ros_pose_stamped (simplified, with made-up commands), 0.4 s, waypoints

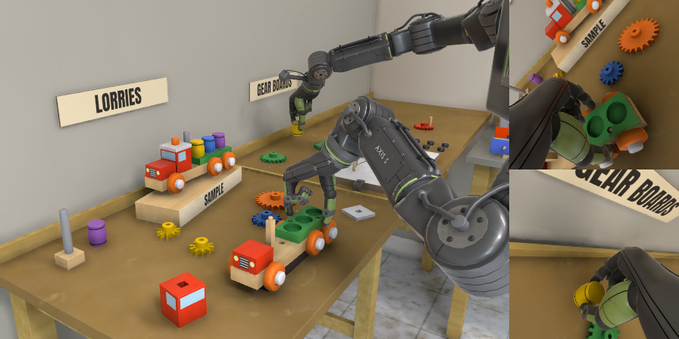R 445 -679 876, 0 0 -100, 40 -92 0, 17, tips 15 25 124, 15 69 125, 6 45 62, -10 42 56, -22 41 51. L 430 -32 869, 3 4 -100, -86 51 0, 40, tips 15 -9 124, 15 -84 126, 7 -44 73, -10 -40 64, -21 -39 58. Base. Camera 463 780 1244, 7 -94 -34, -100 -8 1
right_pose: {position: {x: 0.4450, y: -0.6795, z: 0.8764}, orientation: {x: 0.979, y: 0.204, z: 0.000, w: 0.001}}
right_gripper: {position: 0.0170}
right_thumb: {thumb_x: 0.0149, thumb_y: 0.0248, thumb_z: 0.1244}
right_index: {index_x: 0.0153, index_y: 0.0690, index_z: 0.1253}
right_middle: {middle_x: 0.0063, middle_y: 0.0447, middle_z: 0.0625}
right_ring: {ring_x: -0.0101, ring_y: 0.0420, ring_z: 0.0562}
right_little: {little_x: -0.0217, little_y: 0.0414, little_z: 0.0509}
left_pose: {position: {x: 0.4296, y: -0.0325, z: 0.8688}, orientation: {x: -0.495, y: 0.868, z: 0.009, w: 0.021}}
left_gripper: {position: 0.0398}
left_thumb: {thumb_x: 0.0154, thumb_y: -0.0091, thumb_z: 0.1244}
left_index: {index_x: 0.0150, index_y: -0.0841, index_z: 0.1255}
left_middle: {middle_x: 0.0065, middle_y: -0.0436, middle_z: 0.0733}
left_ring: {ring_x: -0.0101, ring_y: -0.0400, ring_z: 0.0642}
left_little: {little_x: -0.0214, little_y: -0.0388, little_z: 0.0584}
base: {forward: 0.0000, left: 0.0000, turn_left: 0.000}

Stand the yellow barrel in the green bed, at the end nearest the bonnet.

right_pose: {position: {x: 0.4474, y: -0.5353, z: 0.8930}, orientation: {x: 0.929, y: 0.371, z: 0.001, w: -0.004}}
right_gripper: {position: 0.0016}
right_thumb: {thumb_x: 0.0153, thumb_y: 0.0358, thumb_z: 0.1222}
right_index: {index_x: 0.0166, index_y: 0.0583, index_z: 0.1230}
right_middle: {middle_x: 0.0063, middle_y: 0.0448, middle_z: 0.0624}
right_ring: {ring_x: -0.0106, ring_y: 0.0416, ring_z: 0.0567}
right_little: {little_x: -0.0210, little_y: 0.0405, little_z: 0.0515}
left_pose: {position: {x: 0.4507, y: -0.0083, z: 0.9195}, orientation: {x: -0.583, y: 0.812, z: 0.010, w: 0.015}}
left_thumb: {thumb_x: 0.0144, thumb_y: -0.0087, thumb_z: 0.1244}
left_index: {index_x: 0.0149, index_y: -0.0838, index_z: 0.1255}
left_middle: {middle_x: 0.0065, middle_y: -0.0436, middle_z: 0.0735}
left_ring: {ring_x: -0.0101, ring_y: -0.0398, ring_z: 0.0657}
left_little: {little_x: -0.0213, little_y: -0.0388, little_z: 0.0596}
